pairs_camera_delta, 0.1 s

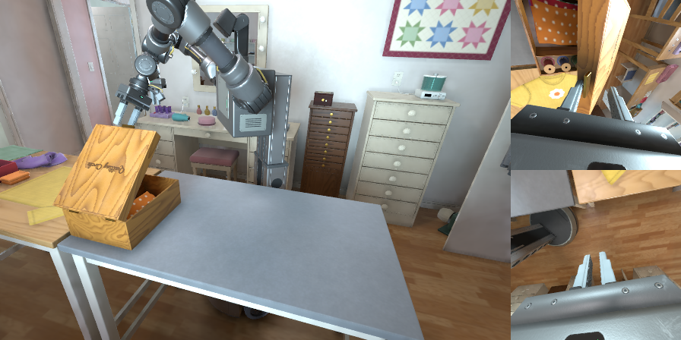R -524 -360 1339, -3 91 42, -98 -11 17, 15. L -451 -159 868, -38 92 -1, -28 -12 -95, 46. Base. Camera 590, 3 -91 -42

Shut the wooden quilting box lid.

R: position x=+0 y=+0 z=+0 | L: position x=+0 y=+2 z=+3 rotation rx=-0.6 ry=+0.7 rz=-0.4 grip=-1 | base forward=+0 left=+0 turn_left=+0.0
